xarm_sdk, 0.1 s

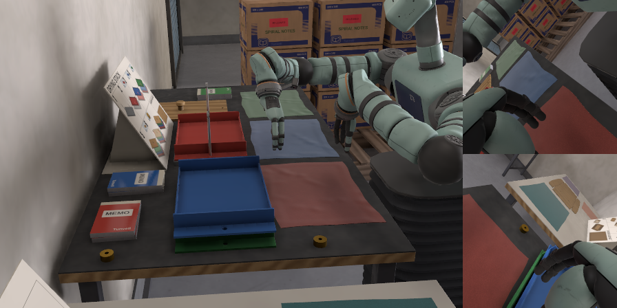R 533 134 971, 0 0 -100, 0 100 0, 50, tips 12 8 104, 18 70 105, 3 70 105. L 357 131 953, 1 -1 -100, 0 100 -1, 50, tips 12 -8 104, 18 -70 105, 3 -70 106. Base. Camera 707 1310 1444, -5 -92 -39, -100 6 -3
right.set_servo_cartesian([533.0, 133.7, 971.2, 179.9, 0.3, -179.9])
right.set_gripper_position(523)
right.move_thumb(12.3, 8.1, 104.2)
right.move_index(17.5, 70.2, 105.2)
right.move_middle(3.5, 70.3, 105.2)
left.set_servo_cartesian([356.7, 131.5, 952.8, -179.7, 0.7, 179.8])
left.set_gripper_position(522)
left.move_thumb(12.2, -7.9, 104.2)
left.move_index(18.1, -69.9, 105.3)
left.move_middle(3.4, -70.1, 105.5)
base.move(0.0, 0.0, 0.0)

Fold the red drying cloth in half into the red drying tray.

right.set_servo_cartesian([538.6, 132.6, 967.4, 179.9, -0.1, -179.9])
right.set_gripper_position(525)
right.move_thumb(12.5, 7.8, 104.2)
right.move_index(17.5, 70.4, 105.2)
right.move_middle(3.5, 70.5, 105.2)
left.set_servo_cartesian([362.0, 130.9, 950.5, -179.7, 0.3, 179.8])
left.set_gripper_position(524)
left.move_thumb(12.4, -7.6, 104.2)
left.move_index(18.1, -70.1, 105.3)
left.move_middle(3.5, -70.3, 105.5)
base.move(-18.9, 6.2, 0.0)
